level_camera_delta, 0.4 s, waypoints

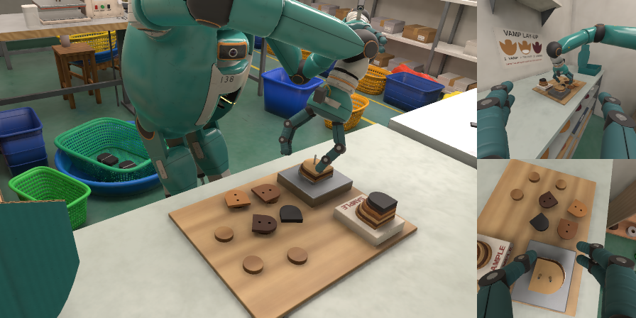R 153 392 659, -39 85 -35, -79 -11 61, 61, tips 0 -40 146, 12 38 146, -12 39 146. L 317 249 1019, -29 7 -95, -95 4 29, 126, tips 0 75 145, 12 -74 147, -12 -74 147. Base. Camera 482, 3 52 85, 100 -5 0

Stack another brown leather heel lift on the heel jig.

R428536466502502498499t500500500i500499501m500500500 L500500499500500500500 B500500500
